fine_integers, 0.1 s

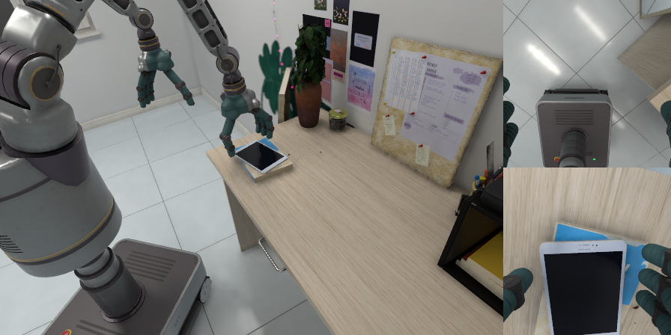R 550 -505 84, 7 -4 -100, 84 -54 8, 149, tips 0 -92 232, 37 86 235, 0 86 235, -37 86 235. L 646 -90 215, 0 0 -100, 0 -100 0, 202, tips 0 120 232, 37 -117 234, 0 -117 234, -37 -117 234. Camera -424 -939 747, 73 33 -60, 31 -94 -13
55041,-50489,8355,26931,14698,616,14879,0,-9152,23179,3685,8578,23455,0,8557,23469,-3685,8587,23487,64622,-8988,21504,-31391,-8,51,20170,0,11956,23180,3685,-11692,23447,0,-11692,23447,-3685,-11692,23447

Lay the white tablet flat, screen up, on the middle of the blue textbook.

55395,-49673,12952,27284,14892,298,17572,0,-10452,23279,3685,10278,23455,0,10257,23469,-3685,10287,23487,64631,-8965,21495,-31408,-6,14,20170,0,11956,23180,3685,-11692,23447,0,-11692,23447,-3685,-11692,23447
